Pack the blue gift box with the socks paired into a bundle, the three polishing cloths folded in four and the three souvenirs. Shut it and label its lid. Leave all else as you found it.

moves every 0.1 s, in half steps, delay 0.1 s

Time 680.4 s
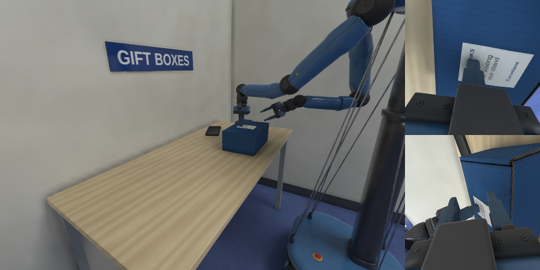C519 R601573560427546550538589474050e723544520 L563587551500600500585500447000e608519486

R529488563498504497508
R528486565
R527486567498502497508
R525486568499504496500
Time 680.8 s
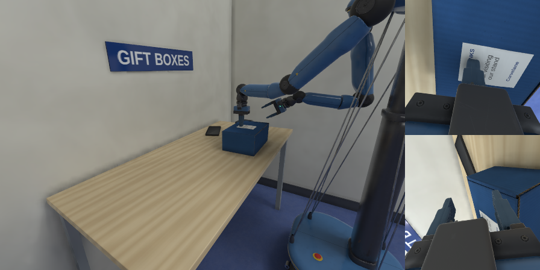C519 R608570573429549550540587472066e724544515 L563587551500600500585500447000e608519486

R521488566499504496508
R521490561498504497500
R518492553498504497508
R516492545
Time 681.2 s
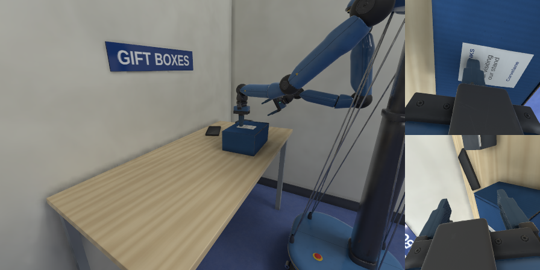C519 R613567588431552551541586469082e718545512 L563587551500600500585500447000e608519486

R511496529499502498500
R504498512
hold
hold
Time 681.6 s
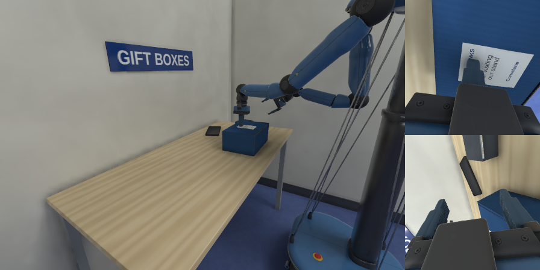C519 R615566594432553551542585468090e715545513 L563587551500600500585500447000e608519486

R500500500 L503502498
L507502495
L511502492
L516502491
